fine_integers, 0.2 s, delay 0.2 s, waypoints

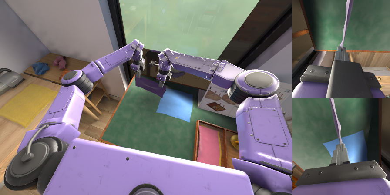R 558 -16 166, -1 0 -100, 95 -31 -1, 2. L 614 155 168, 0 0 -100, -95 32 0, 2. Base. Head 10 58. Camera 118 13 688, 52 9 -85, 17 -99 0
55761,-1559,16605,-25419,-18363,112,203,61374,15490,16758,-18377,25466,-41,203,0,0,0,1721,10115

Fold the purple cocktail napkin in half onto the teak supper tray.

55716,-1768,16587,-25407,-18351,99,306,61339,15254,16745,-18364,25456,-11,297,3,0,-952,1709,10115
